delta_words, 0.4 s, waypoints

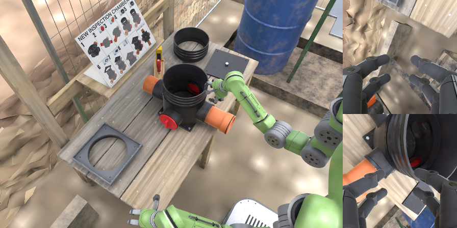R 214 1142 893, -27 86 43, -35 -50 79, 46, tips 18 -31 146, 18 31 147, -18 31 147, -18 -31 147. L -132 1151 252, -54 82 19, 83 56 -8, 33, tips 18 24 146, 18 -25 147, -18 -24 146, -18 24 147. Base. Camera 1474, 0 83 55, 100 0 0

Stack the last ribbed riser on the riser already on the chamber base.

R right 86 down 12 away 20 tipaway 1 ccw 3 tipleft 6t500500500i500500500m500500500r500500500 L right 0t500500500i500500500m500500500r500499500 B500500500
